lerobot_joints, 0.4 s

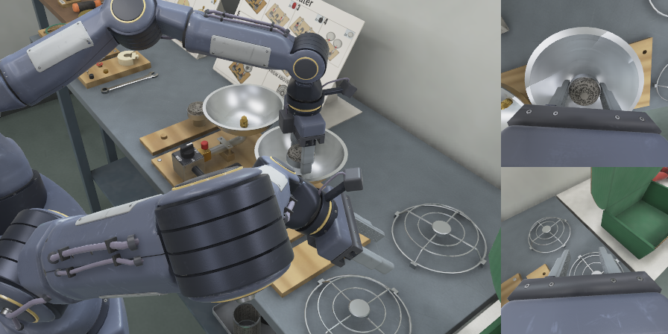R joints 53 37 53 123 51 -61 114, 511 -369 137, 65 -45 -61, -56 -83 1, 54. L joints -18 75 33 44 -50 81 -155, 587 -90 101, 0 0 -100, -37 -93 0, 55. Torso joints 569. Base. Camera 39 -691 765, 44 62 -65, 81 -58 -1
{"right_j1.pos": 53.3, "right_j2.pos": 36.8, "right_j3.pos": 52.7, "right_j4.pos": 123.2, "right_j5.pos": 51.1, "right_j6.pos": -61.2, "right_j7.pos": 114.0, "right_grip.pos": 49, "left_j1.pos": -18.3, "left_j2.pos": 75.4, "left_j3.pos": 32.6, "left_j4.pos": 44.3, "left_j5.pos": -49.6, "left_j6.pos": 81.1, "left_j7.pos": -155.4, "left_grip.pos": 50, "t1.pos": 569.1, "forward.pos": 0.0, "left.pos": 0.0, "turn_left.pos": 0.0}

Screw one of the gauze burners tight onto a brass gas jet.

{"right_j1.pos": 53.2, "right_j2.pos": 36.8, "right_j3.pos": 52.7, "right_j4.pos": 123.1, "right_j5.pos": 51.1, "right_j6.pos": -61.3, "right_j7.pos": 114.0, "right_grip.pos": 49, "left_j1.pos": -18.2, "left_j2.pos": 75.4, "left_j3.pos": 33.0, "left_j4.pos": 44.3, "left_j5.pos": -49.9, "left_j6.pos": 81.4, "left_j7.pos": -160.2, "left_grip.pos": 60, "t1.pos": 569.2, "forward.pos": 0.1, "left.pos": 0.0, "turn_left.pos": 0.0}
